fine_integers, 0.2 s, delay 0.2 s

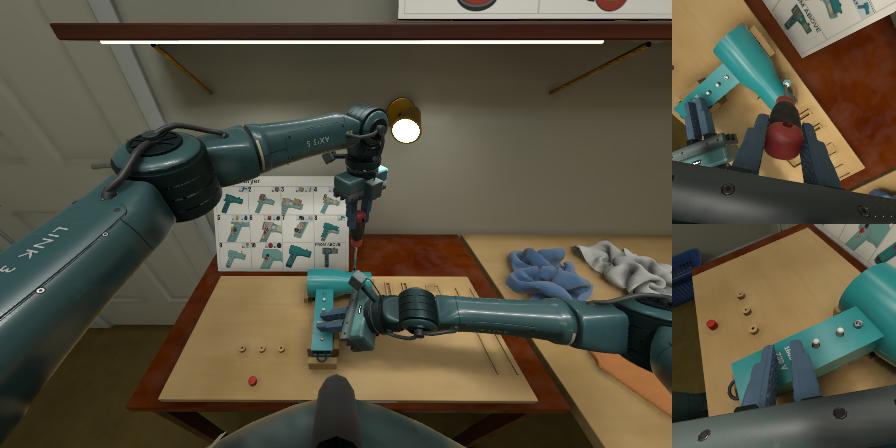R 373 25 815, 21 79 -57, 97 -26 0, 14. L 533 -51 976, -1 1 -100, 63 -78 -1, 31. Base. Head 0 38. Camera 116 0 1289, 79 0 -61, 0 -100 0
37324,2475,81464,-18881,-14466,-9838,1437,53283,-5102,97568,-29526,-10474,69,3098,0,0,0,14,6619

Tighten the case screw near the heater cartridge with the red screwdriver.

37330,2500,81379,-18902,-14478,-9814,1437,53279,-5461,97616,-21551,-22850,41,0,0,0,0,19,6620
